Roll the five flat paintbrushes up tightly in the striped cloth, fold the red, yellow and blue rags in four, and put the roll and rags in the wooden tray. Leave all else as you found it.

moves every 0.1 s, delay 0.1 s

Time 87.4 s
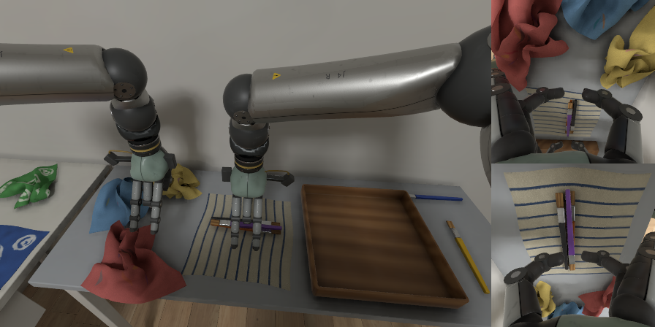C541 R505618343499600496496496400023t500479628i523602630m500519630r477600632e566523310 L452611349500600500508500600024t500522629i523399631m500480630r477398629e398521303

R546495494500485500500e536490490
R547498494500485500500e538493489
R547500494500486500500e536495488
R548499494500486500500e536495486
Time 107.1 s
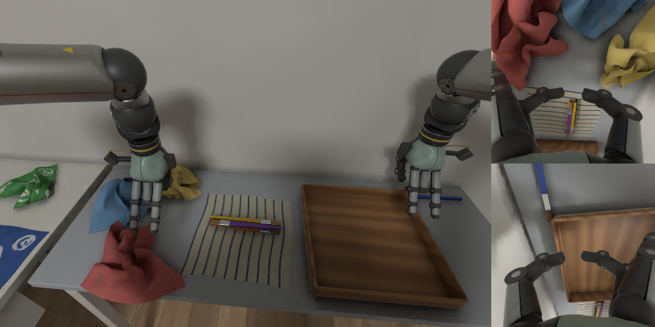C541 R608615364499600498493498400022t500479629i523602629m500519631r477598633e615523291 L451611349500600500508500600024t500522629i523399631m500480630r477398629e397521303

R545500506r500504496
R544501506501500500500e497516510
R542507507r500504497
R537515508r500503498
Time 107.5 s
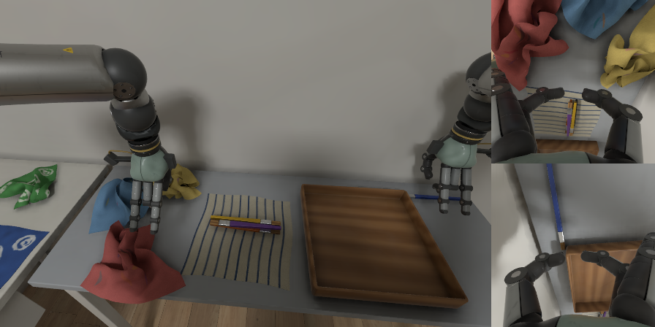C541 R628616367499600500494499400022t500479629i523602629m500519631r477599632e615527293 L451611349500600500508500600024t500522629i523399631m500480630r477398629e397521303

R524523508499500499500r500503497
R510527507e481534522
R502522505499501499500r500502498
R500514502
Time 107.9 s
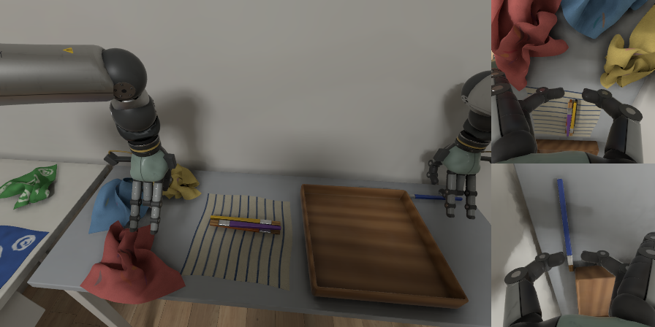C541 R637626371499600498494498400022t500479629i523602629m500519631r477600631e609539301 L451611349500600500508500600024t500522629i523399631m500480630r477398629e397521302

R498505500
hold
hold
hold
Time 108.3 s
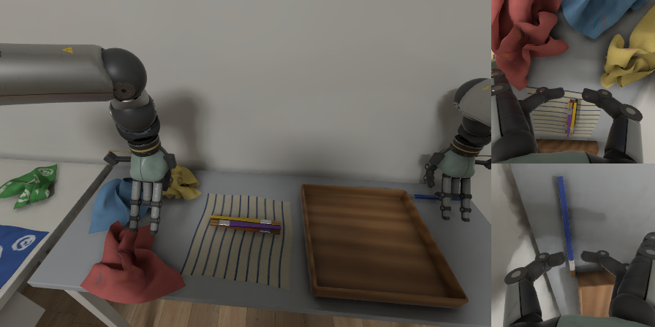C541 R637629372500600498493498400022t500479629i523602629m500519631r477601631e607543303 L451611349500600500508500600024t500522629i523399631m500480630r477398629e397521303

hold
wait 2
R498498497
hold
hold
